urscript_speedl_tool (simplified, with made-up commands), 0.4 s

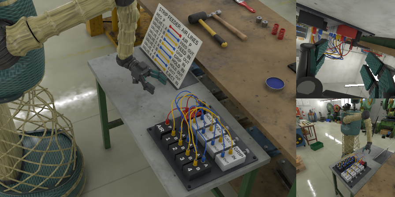R 54 1214 1381, 73 18 -66, 68 -1 74, 79. Base. Camera 2052, 0 69 73, 100 0 0

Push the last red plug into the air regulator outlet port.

speedl(in_tool([0.009, -0.003, -0.054, -0.15, 0.08, -0.02]), a=5)
rq_move(76)
set_base([0.000, 0.000, 0.000])
